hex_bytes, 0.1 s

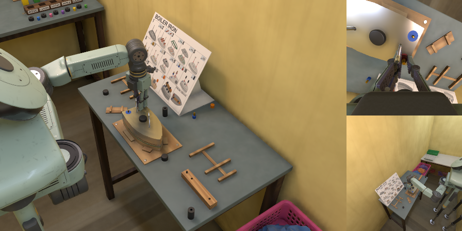R -129 932 1113, 0 100 1, -80 -1 60, 12. Base. Camera 1023, 0 67 75, 100 0 0

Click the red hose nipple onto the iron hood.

8087F980880680E800CF9800800800
